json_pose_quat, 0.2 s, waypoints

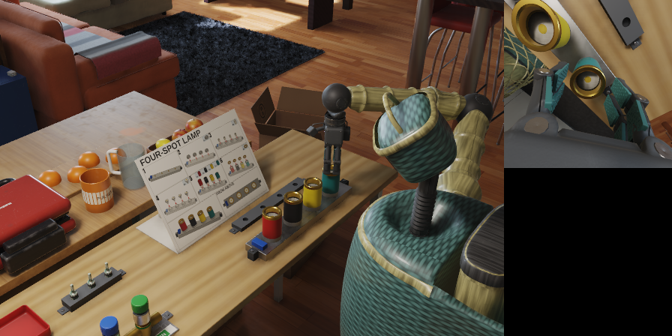R 497 -341 139, 0 -1 -100, 55 -84 0, 68. Base. Camera -328 1011 1120, 55 -64 -54, -76 -65 -1
{"arm": {"position": [0.497, -0.341, 0.139], "rotation": [0.002, 0.959, 0.285, -0.002], "gripper": 0.068}, "base": [0.000, 0.000, 0.000]}

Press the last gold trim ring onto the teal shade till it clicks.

{"arm": {"position": [0.497, -0.341, 0.135]}}
